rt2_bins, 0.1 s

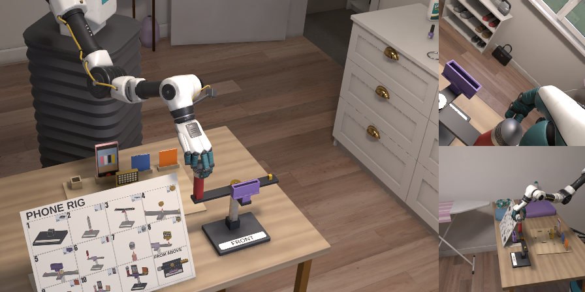R 590 -510 273, 0 -1 -100, 79 -62 0, 43, tips 15 17 124, 24 75 125, 6 75 125, -10 40 62, -22 40 55. Base. Camera 1054 -1870 1373, -23 78 -58, 94 32 5

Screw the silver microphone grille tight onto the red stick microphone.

0 128 128 128 130 128 167 143 128 128 128 128 128 128 128 128 128 128 128 128 128 128 129 128 128 128
